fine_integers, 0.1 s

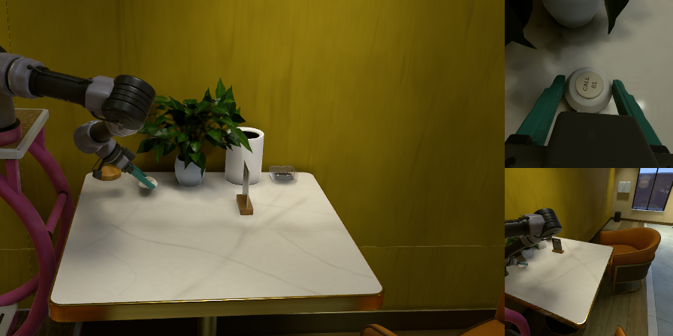R 648 85 792, 67 23 -70, 32 -95 0, 60. Camera 723 -1682 1571, 14 92 -38, 99 -12 6
64803,8517,79175,-27538,-4448,-11447,6010

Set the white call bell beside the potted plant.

67916,3957,79365,-27583,-4322,-11452,5023
